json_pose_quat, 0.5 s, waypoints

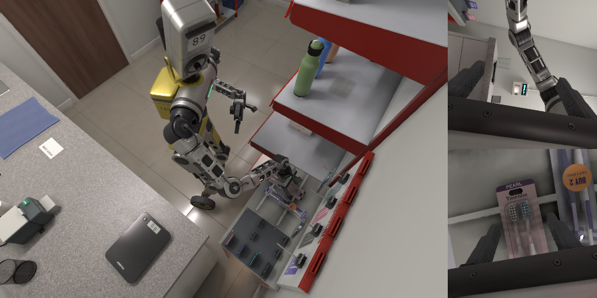R 549 -180 762, 44 -20 -87, -42 -91 0, 72. L 224 12 989, 9 -99 12, -1 12 99, 110. Base. Camera 346 -629 1843, -15 49 -86, 97 22 -5
{"right": {"position": [0.549, -0.180, 0.762], "rotation": [0.054, 0.945, -0.210, 0.246], "gripper": 0.072}, "left": {"position": [0.224, 0.012, 0.989], "rotation": [0.749, 0.661, 0.029, 0.033], "gripper": 0.110}, "base": [0.000, 0.000, 0.000]}

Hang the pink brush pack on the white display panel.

{"right": {"position": [0.551, -0.180, 0.757], "rotation": [0.050, 0.945, -0.211, 0.243], "gripper": 0.058}, "left": {"position": [0.223, 0.011, 0.989]}}
